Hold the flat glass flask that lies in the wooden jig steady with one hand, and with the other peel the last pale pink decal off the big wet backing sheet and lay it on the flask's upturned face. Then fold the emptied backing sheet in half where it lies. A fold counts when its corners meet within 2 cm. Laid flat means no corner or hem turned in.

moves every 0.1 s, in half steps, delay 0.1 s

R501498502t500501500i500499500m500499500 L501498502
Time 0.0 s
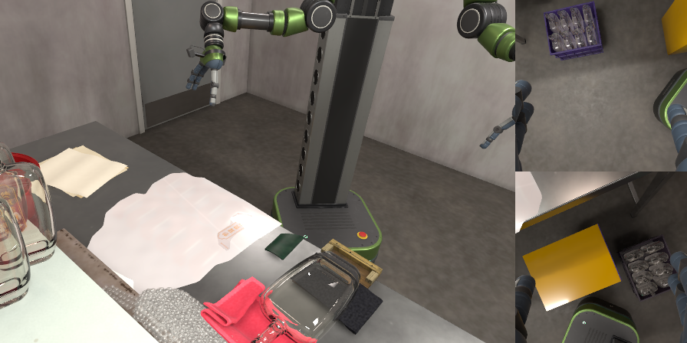C533 R463618537474595482443500582126t500425646i512574647m488574647e552558577 L683617472479593469439513578126t500575645i512426647m488426647e674550555

R508498485500496500500t500509500i500491500m500491500 L482496497497498503500
R518494458501492502500t500512500i500488500m500488500 L456494487492496509500
R532492424501486504500t500511500i500489500m500489500 L420490475487494517500
R542488398501482504500t500510499i500490499m500490499 L394488465482492523500
R551486378501478504500t500511500i500489500m500489500 L375484459480492528500
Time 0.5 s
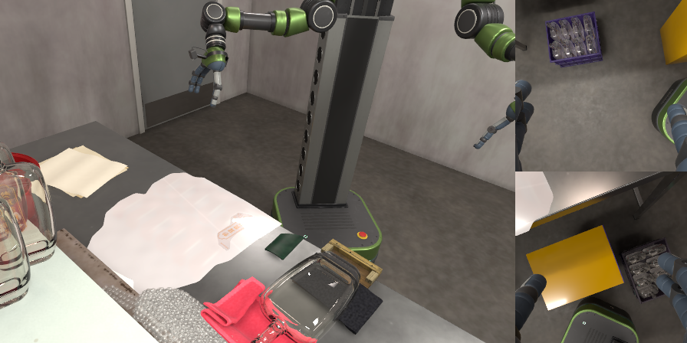C533 R466617529474595482440499580106t500437646i512561647m488561647e553558578 L675616469475590464437513577126t500575645i512426647m488426647e673551556

R555484371501476504500t500511500i500489500m500489500 L368484457478490528500
R554484369501476504500t500512500i500488500m500488500 L364484456476490529500
R556484368501474504500t500511500i500489500m500489500 L364484456476490529500
R554484369499474504500t500511500i500489500m500489500 L364482456476490531500
R556484368499474504500t500511500i500488500m500488500 L364482458476490531500
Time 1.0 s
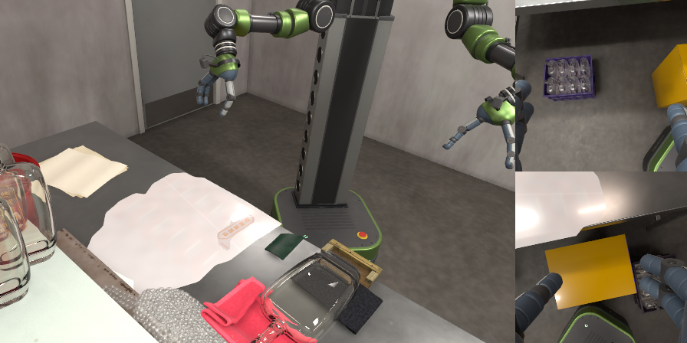C533 R477614503474594480428495569073t500454646i512544647m488544647e550558577 L648613459462578449430511570126t500575645i512426647m488426647e667552559

R556484368499476504500t500512500i500488500m500488500 L364484458476490531500
R556484368501476504500t500512500i500488500m500488500 L364484456476490531500
R556484368501476504500t500512500i500488500m500488500 L364484456476490531500
R555482366501474504500t500513500i500487500m500487500 L364484456476490529500
R555482366499474504500t500502499i500498499m500498499 L364484456476490529500
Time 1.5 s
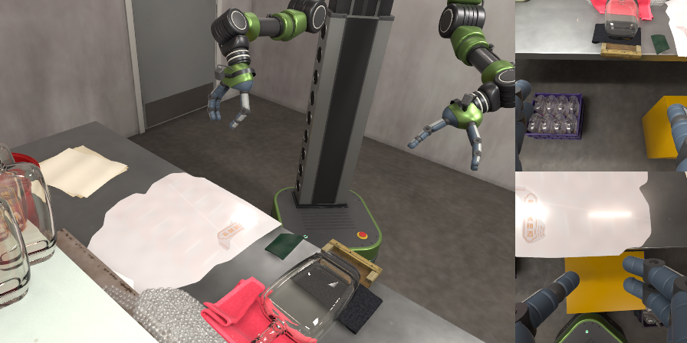C533 R488611476474594477417491556038t500472646i512527647m488527647e543557568 L620610450452560436423506564126t500575645i512426647m488426647e661552558

R556482368499474504500t500510497i500492498m500492498 L364484458476490529500
R556482370501476504500t500505500i500495500m500495500 L378484460477490526500
R557482372501476504500t500508498i500493499m500493499 L397488468482492523500
R551482385501478504500t500516494i500487496m500487496 L429490477487494517500
R544486402501482504500t500502500i500498500m500498500
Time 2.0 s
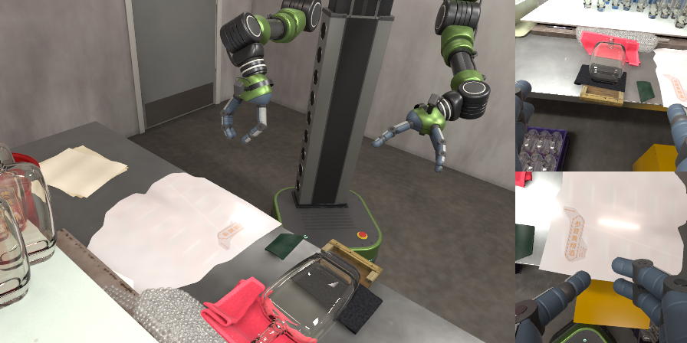C533 R498609449476593474409488540018t500482644i512518646m488518646e536553550 L595607441447541425419501558126t500575645i512426647m488426647e654549552

R531488433501486502500t500508497i500494498m500494498 L487496498
Rt500491504i500506503m500506503
R509494489498496501500
Ri500505502m500505502
hold
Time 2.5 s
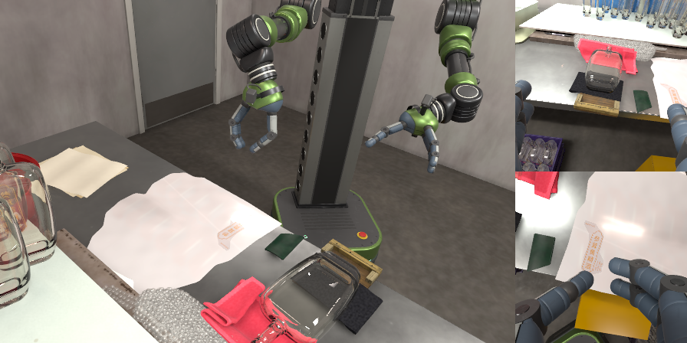C533 R503607438477593472407486533017t500483645i512517646m488517646e534549539 L592606440447537424418500557126t500575645i512426647m488426647e652548549

hold
hold
hold
R501496504 L503496503
hold
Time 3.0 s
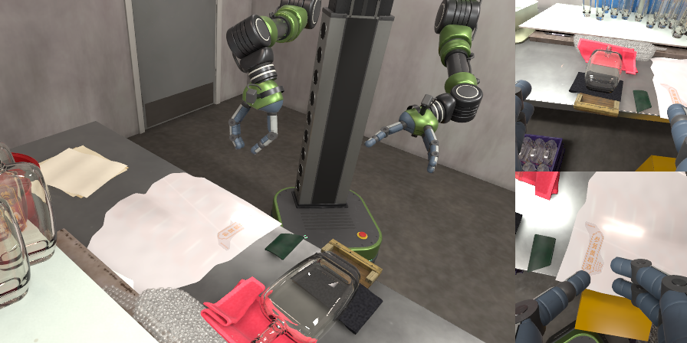C533 R503607438476593472407486533020t500481645i512518647m488518647e534549539 L592606440447537424418500557126t500575645i512426647m488426647e652548549

hold
R503496503
hold
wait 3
R501506504e499506496 L503506503e499506496
R501518504e499520496 L503518503e499520496
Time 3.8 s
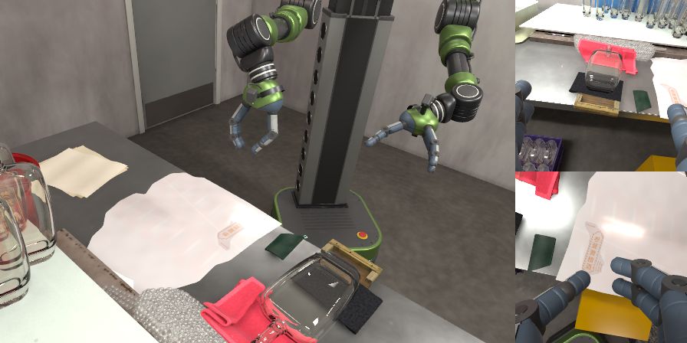C533 R503607438476593472407486533020t500481645i512518647m488518647e534549539 L592606440447537424418500557126t500575645i512426647m488426647e652548549

R501536504e499536496 L503536503e499536496
R501550502e499548496 L501550502e498546494
R503564501e499552496 L501564502e498550488
R503564501e499554496 L501564502e499552490
R503562501e499554496 L501562502e499552492
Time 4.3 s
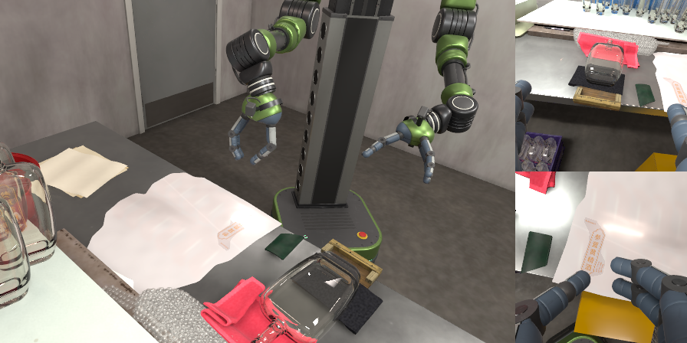C533 R503616438477593472407486533020t500481645i512518647m488518647e534556539 L592615440447537424418500557126t500575645i512426647m488426647e652555549

R501556502e499554496 L503558503e498554494
R501554504e499554496 L503556503e499554496
R501552504e499554496 L503552503e499554498
R503550503e499554496 L501552502e499554498
R503552501e499554496 L501552502e499554498
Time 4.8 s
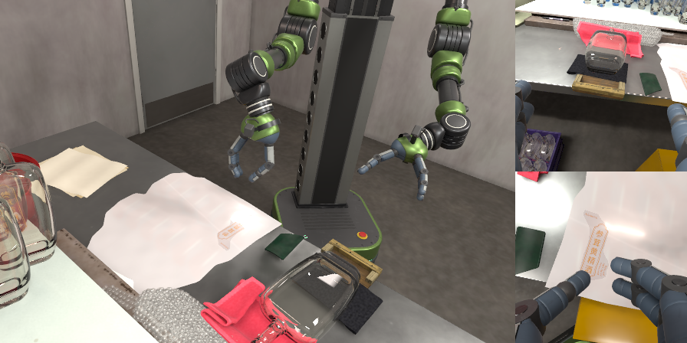C533 R503628438477593472407487533020t500481645i512518647m488518647e534567539 L592627440447537424418500557126t500575645i512426647m488426647e652566548

R503554501e499554496 L501554502e499554496
R501554502e499554496 L501554504e499554498
R501550502e499554496 L503552503e499554498
R501542502e499554498 L503544503e501558504
R501530502e499544498 L503530501e501548504
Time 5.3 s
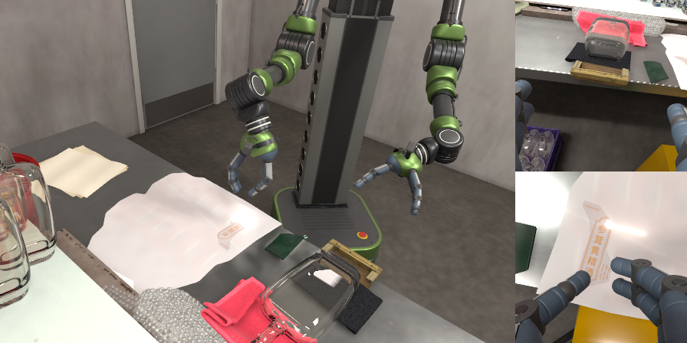C533 R503639438477593472407487533020t500481645i512518647m488518647e534578539 L592638440447537424418500557126t500575645i512426647m488426647e652577549

hold
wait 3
R503498503
hold
Le500506500
hold
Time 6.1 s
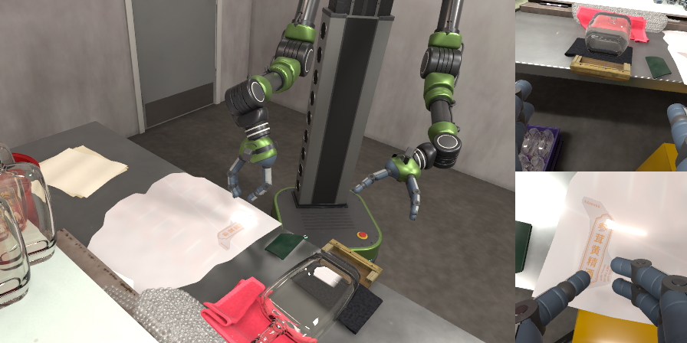C533 R503642438476593472407487533020t500481645i512518647m488518647e534584539 L592641440447537424418500557126t500575645i512426647m488426647e652583549

Re499516496 L501498504e501522508
R501496502e499520496 Le501526510
Re499526496 L501498504e502534512
Re499528496 Le502536512
Re499532496 Le502540512
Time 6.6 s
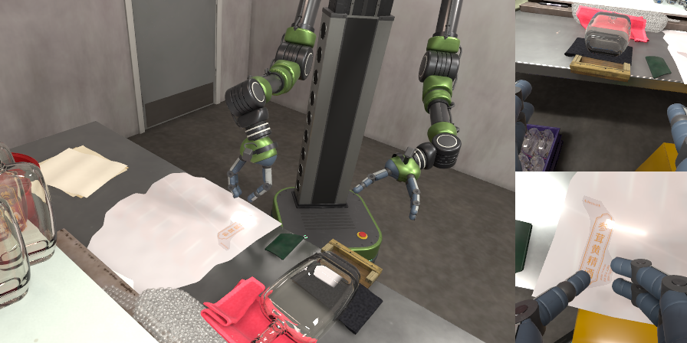C533 R503642438477593472407486533020t500481645i512518647m488518647e534587539 L592641440447537424418500557126t500575645i512426647m488426647e652588551

Re498536494 Le502544512
Re498540494 Le502548512
Re498542492 Le502552512
Re498546492 Le502554512
Re497548490 L501496502e501556510
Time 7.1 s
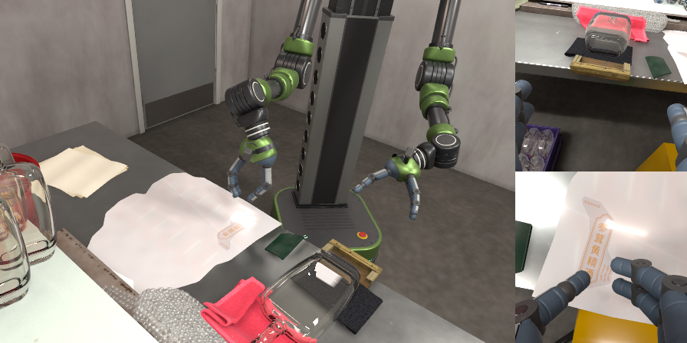C533 R503642438476593472407487533020t500481645i512518647m488518647e534595539 L592641440447538424418500557126t500575645i512426647m488426647e653597554

Re496548489 Le501558510
Re496548489 Le502558508
Re496548487 Le502558506
Re496548487 Le501558504
Re495548485 Le501558502
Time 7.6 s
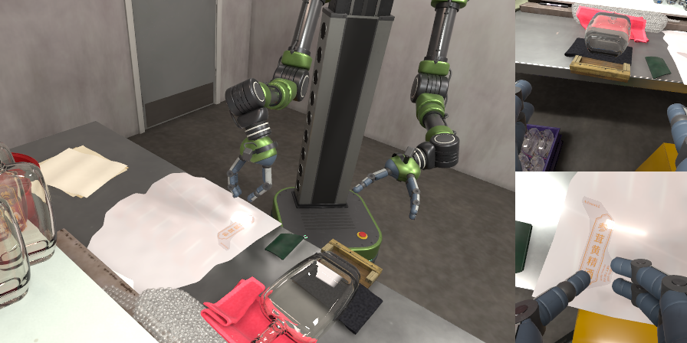C533 R503642438476593472407486533020t500481645i512518647m488518647e533605538 L592641440447538424418500557126t500575645i512426647m488426647e653608557

Re495548485 Le500558500
Re494548483 Le500556500
Re494546483 Le499556498
Re494544481 Le499554496
Re494544481 Le499554496
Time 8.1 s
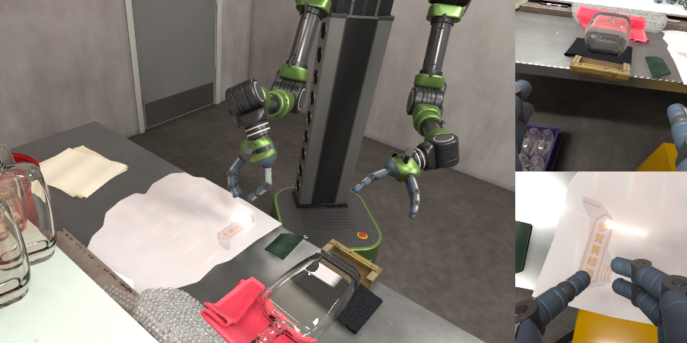C533 R503642438476593472407486533020t500481645i512518647m488518647e532615535 L592641440447537424418500557126t500575645i512426647m488426647e653620558

Re494544481 Le498554494
Re491544480 Le499554492
Re491542478 Le499554490
Re491542478 Le499552490
Re491540478 Le498552488
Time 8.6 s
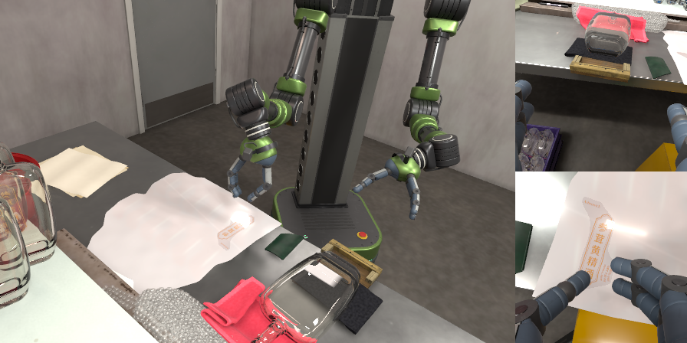C533 R503642438476593472407487533020t500481645i512518647m488518647e531624532 L592641440447537424418500557126t500575645i512426647m488426647e653631557

Re491540478 Le498550488
Re491540478 Le498550488
Re491536478 L503500501e498546488
R503498501e494530481 Le498538488
Re494524483 Le498532488
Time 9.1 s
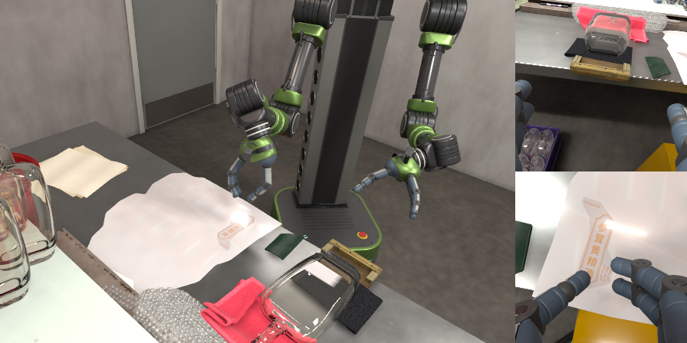C533 R503642438476593472407486533020t500481645i512518647m488518647e529632528 L592641440447537424418500557126t500575645i512426647m488426647e653642555

Re496520487 Le499526490
Re496516489 L501500504e498522492
R501500502 Le498518494
hold
hold
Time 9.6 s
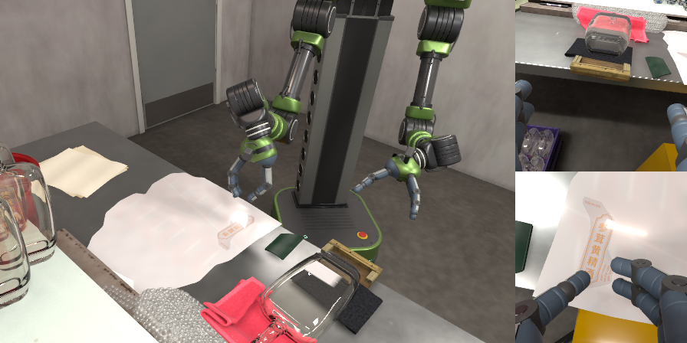C533 R503642438476593472407487533020t500481645i512518647m488518647e528636525 L592641440447537424418500557126t500575645i512426647m488426647e653647553

Re499504496 Le499506496
hold
hold
hold
hold
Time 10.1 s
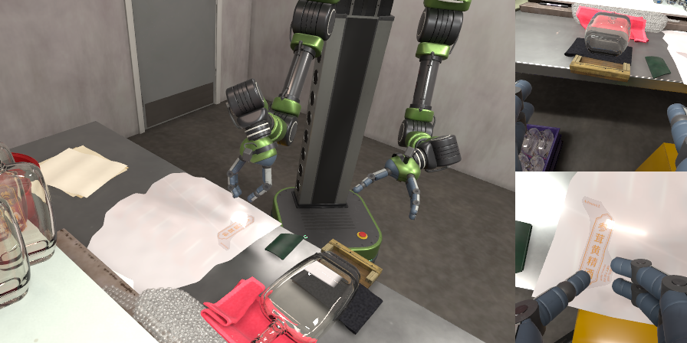C533 R503642438476593472407487534020t500481645i512518647m488518647e528637525 L592641440447537424418500557126t500575645i512426647m488426647e653648553

R500514500499514503500 L489502480
R498530494496530506500 L476504459
R498544492494542506500 L459508431
R494548489492546509500 L447508414
R494546489492546509500 L439510404498500501500
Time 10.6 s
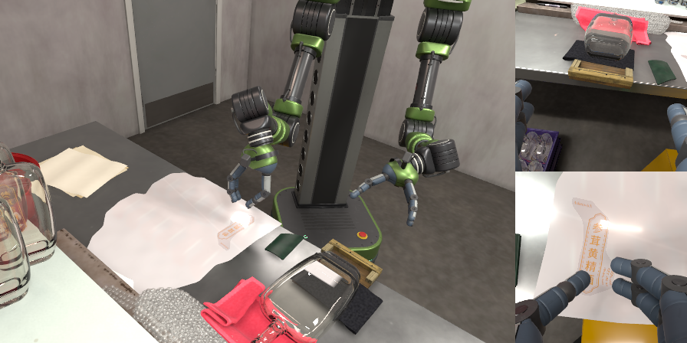C533 R502647437470592474413485548020t500481645i512518647m488518647e530639527 L588642433447537424418500557126t500575645i512426647m488426647e651646548

R495544491492544509500 L436508401
R496530495494532506500 L438508400
L440508406498498501500
L449506420
L461506437
